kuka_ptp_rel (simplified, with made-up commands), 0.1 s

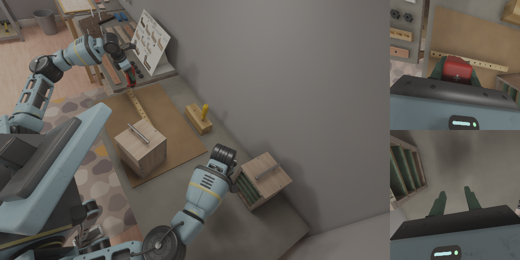R joints 143 24 -100 56 98 -101 112, 663 -259 179, 1 -14 -99, -99 -13 1, 44. L joints 152 62 -98 79 94 -90 17, 603 469 225, 32 0 -95, 0 -100 0, 42. Torso joints 289. Base. Camera 360 -425 944, 39 47 -79, 84 -53 11

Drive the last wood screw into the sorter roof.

R: PTP_REL {A1 -0.07, A2 -0.24, A3 -0.03, A4 -0.37, A5 -0.02, A6 -0.01, A7 -0.14}
L: PTP_REL {A1 -0.11, A2 -0.08, A3 -0.03, A4 -0.26, A5 0.03, A6 0.09, A7 -0.17}
L: GRIP(32.0)
SET_base({forward -0.4, left -0.4, turn_left 0.05})
